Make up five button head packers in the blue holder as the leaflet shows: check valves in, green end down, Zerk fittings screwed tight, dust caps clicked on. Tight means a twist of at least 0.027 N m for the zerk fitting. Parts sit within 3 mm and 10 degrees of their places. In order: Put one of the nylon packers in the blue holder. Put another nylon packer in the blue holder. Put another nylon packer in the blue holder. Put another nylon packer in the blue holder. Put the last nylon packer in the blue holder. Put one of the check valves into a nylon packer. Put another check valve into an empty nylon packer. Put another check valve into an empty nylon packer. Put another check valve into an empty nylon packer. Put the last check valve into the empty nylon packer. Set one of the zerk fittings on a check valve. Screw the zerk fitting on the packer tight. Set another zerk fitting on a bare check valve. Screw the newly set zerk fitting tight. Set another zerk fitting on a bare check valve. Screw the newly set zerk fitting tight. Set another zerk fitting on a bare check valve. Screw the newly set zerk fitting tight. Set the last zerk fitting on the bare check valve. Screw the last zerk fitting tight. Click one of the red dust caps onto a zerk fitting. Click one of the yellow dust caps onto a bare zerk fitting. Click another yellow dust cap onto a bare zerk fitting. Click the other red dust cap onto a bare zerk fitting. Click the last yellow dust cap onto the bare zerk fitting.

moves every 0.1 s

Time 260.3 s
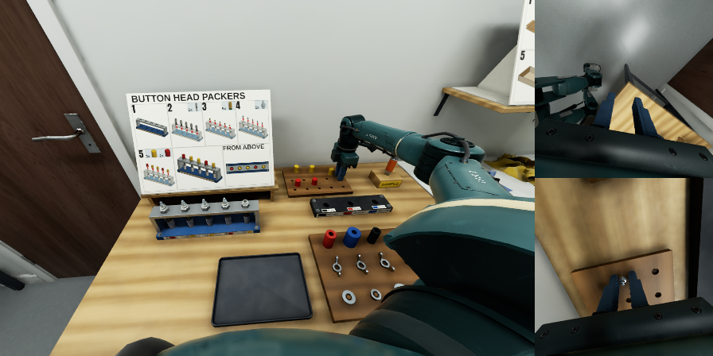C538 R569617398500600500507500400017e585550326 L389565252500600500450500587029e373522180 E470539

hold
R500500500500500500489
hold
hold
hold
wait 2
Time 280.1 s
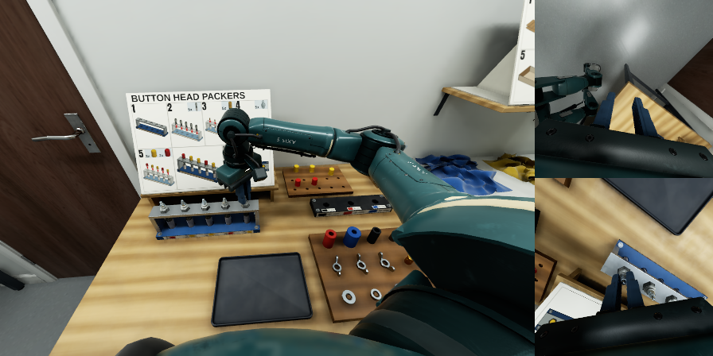C538 R482594345501600499427500432010e556551336 L389565252500600500450500587029e373522180 E470539

R500500500501558501500
R500500500501557500500
R499500500501557500500
R499500500502557500500
R500500500502558500500e500501500
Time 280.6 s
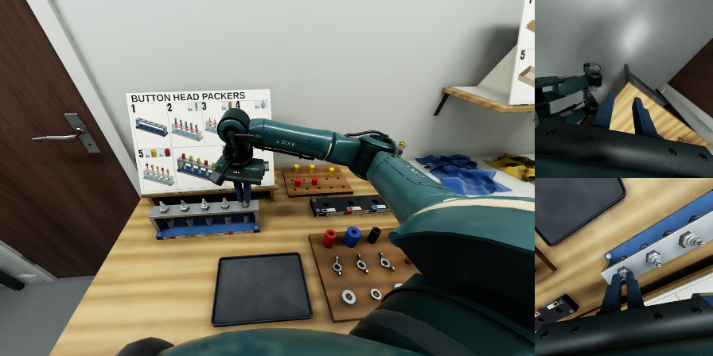C538 R482594345501600500406501534010e555554336 L389565252500600500450500587029e373522180 E470539

R500500500501557501500
R500500500501557501500
R500500500501557500500
R499500500501554500500
R499500500501533500500
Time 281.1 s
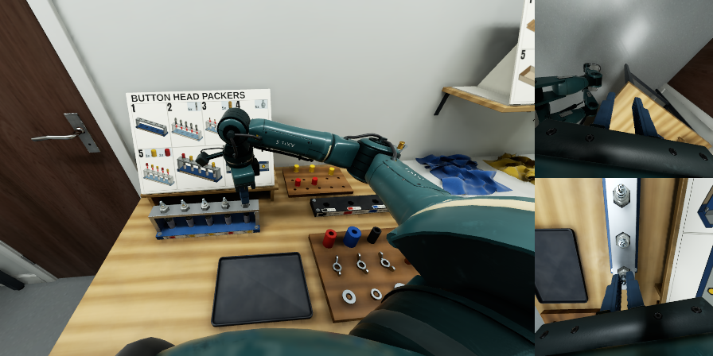C538 R482594345501600500479501598010e555555335 L389565252500600500450500587029e373522180 E470539

R499500500500512500515
R500500500500501500506
hold
R500500500
R500500500500496500500
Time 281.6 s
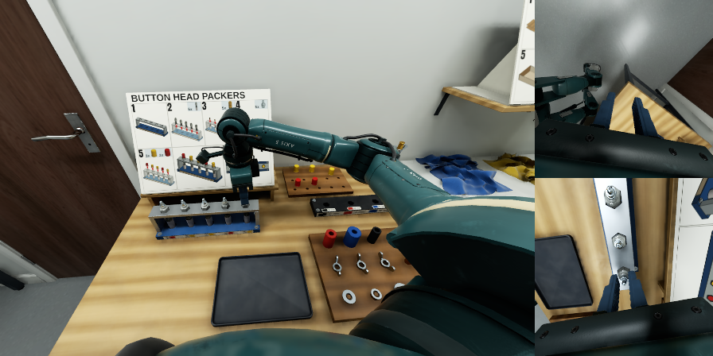C538 R482594345501600500482501598016e554555335 L389565252500600500450500587029e373522180 E470539

R500500500500476500500
R500500500499455500500
R500500500499444500500
R500500500499443500500
R500500500499443499500
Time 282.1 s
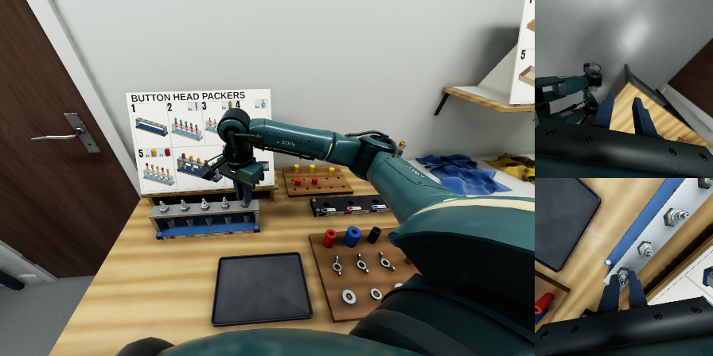C538 R482594345500600500412500548016e555554336 L389565252500600500450500587029e373522180 E470539

R500500500499442499500
R500500500499443500500
R501500500499442500500
R501499500499442499500
R500499500499443499500
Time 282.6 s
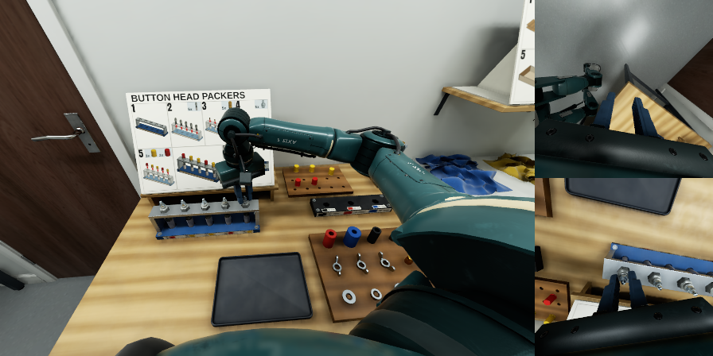C538 R482594345501600500417500444016e556551336 L389565252500600500450500587029e373522180 E470539

R500500500499442500500
R500501500499443500500
R500500500499443499500
R500500500499443499500
R500500500498442500500
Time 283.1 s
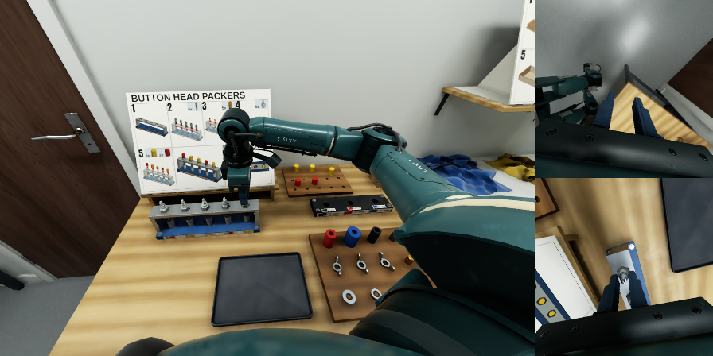C538 R483594345500600500511500401016e556550336 L389565252500600500450500587029e373522180 E470539

R500500500498442500500
R500500500499443499500
R500500500499442499500
R500500500499442500500
R500500501499443500500
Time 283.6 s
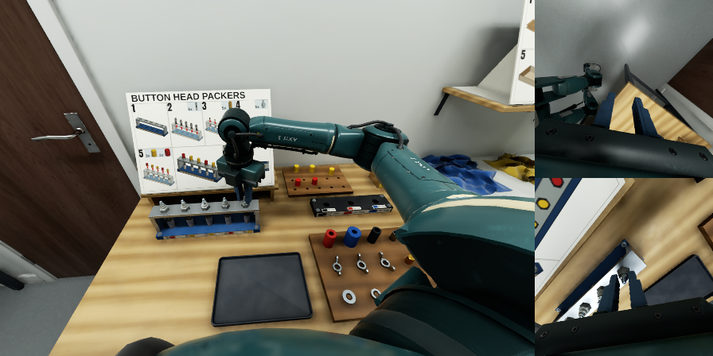C538 R483594345500600500593500464016e556548337 L389565252500600500450500587029e373522180 E470539

R500500500499443500500
R500500500499443499500
R500500500499442499500
R500500500499446499490
R500500500499467500500
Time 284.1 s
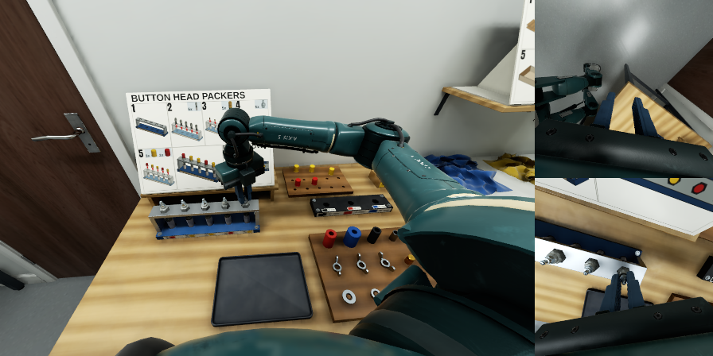C538 R482594345501600500583500555012e556547337 L389565252500600500450500587029e373522180 E470539

R500500500500488500500
R500500500500498500500
hold
hold
R500500500500525500500
R500500500501549500500e500499500
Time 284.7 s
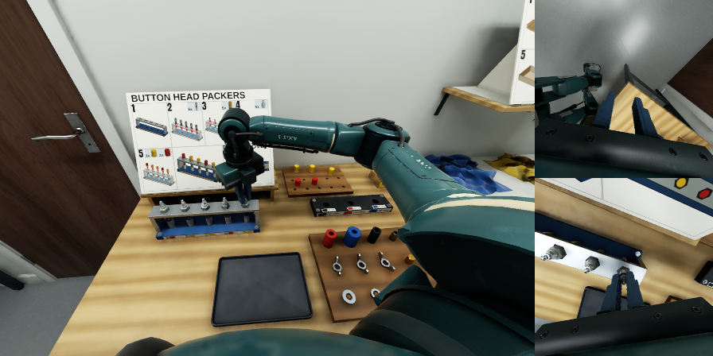C538 R482594345500600499586500552010e556547337 L389565252500600500450500587029e373522180 E470539

R500500500501557500500
R500500500501556501500
R500500500501556501500
R500500500501557501500
R500500500502558500500
